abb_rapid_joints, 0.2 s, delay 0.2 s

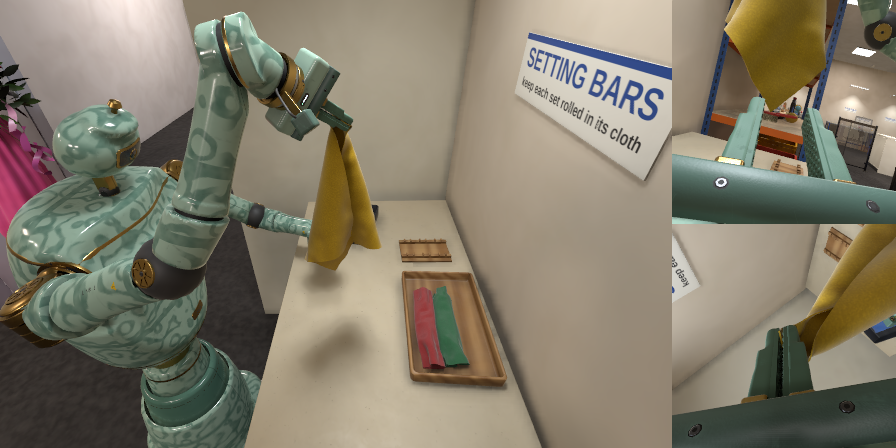R joints 118 9 -33 58 109 -118 -34, 588 -58 611, 57 58 -58, -57 -23 -79, 2. L joints 39 31 -36 86 -38 61 -116, 529 85 230, 16 -89 42, -99 -16 4, 34. Torso joints 326. Base. Camera 616 -607 786, -8 82 -57, 100 5 -5
T_ROB_R: MoveAbsJ [117.6,8.7,-32.9,57.5,108.7,-118.4,-34.0], vmax, fine, tool0;
T_ROB_R: g_MoveTo 1.9;
T_ROB_L: MoveAbsJ [38.9,31.3,-36.1,86.3,-38.0,61.4,-115.7], vmax, fine, tool0;
T_ROB_L: g_MoveTo 33.5;
Set_torso [325.9];
Set_base [0.0,0.0,0.0];

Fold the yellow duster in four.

T_ROB_R: MoveAbsJ [119.4,7.1,-28.4,48.8,113.3,-119.4,-46.1], vmax, fine, tool0;
T_ROB_R: g_MoveTo 0.0;
T_ROB_L: MoveAbsJ [38.7,26.8,-36.3,80.9,-38.4,68.4,-122.0], vmax, fine, tool0;
Set_base [-0.1,0.0,0.0];
